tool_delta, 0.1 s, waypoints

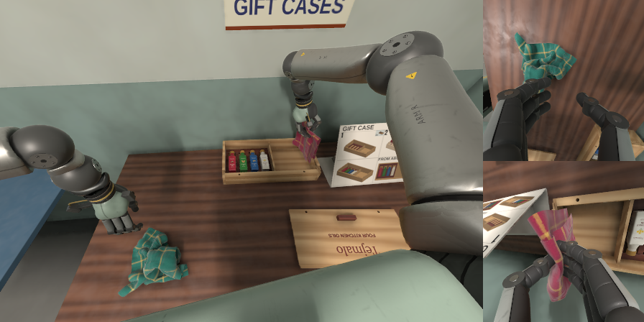R 286 503 587, 34 94 1, -94 34 -6, 1, tips 0 -20 143, 23 -4 145, 0 -2 146, -23 -4 145. L -336 524 211, 1 100 0, -20 0 98, 40, tips 0 30 145, 23 -28 147, 0 -28 147, -23 -28 146. Base. Head -12 50. Camera 1535, 0 77 64, 100 0 0

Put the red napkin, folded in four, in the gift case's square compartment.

R492507558498499500499t500500501i500501500m500498499r500501500 L500500500501500500501t500500500i500500500m500499500r500499500 B499500500 E503497
